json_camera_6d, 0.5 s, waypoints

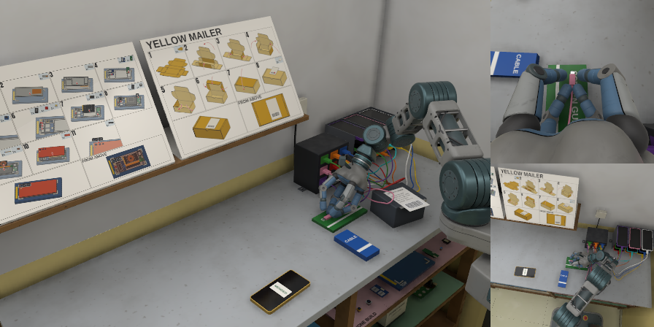R 264 143 1472, -54 84 -6, -6 4 100, 21, tips 0 -26 157, 26 0 157, 0 14 156, -14 0 156. Base. Camera 854, -1 -88 -47
{"arm": {"position": [0.264, 0.143, 1.472], "rotation": [-0.842, -0.539, -0.035, -0.064, 0.035, 0.997], "gripper": 0.021, "thumb": [0.000, -0.026, 0.157], "index": [0.026, 0.000, 0.157], "middle": [0.000, 0.014, 0.156], "ring": [-0.014, 0.000, 0.156]}, "base": [0.000, 0.000, 0.000]}

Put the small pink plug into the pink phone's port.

{"arm": {"position": [0.263, 0.146, 1.473], "rotation": [-0.842, -0.538, -0.034, -0.063, 0.036, 0.997], "gripper": 0.030, "thumb": [0.000, -0.026, 0.157], "index": [0.026, 0.000, 0.157], "middle": [0.000, 0.020, 0.160], "ring": [-0.020, 0.000, 0.160]}, "base": [0.000, 0.000, 0.000]}
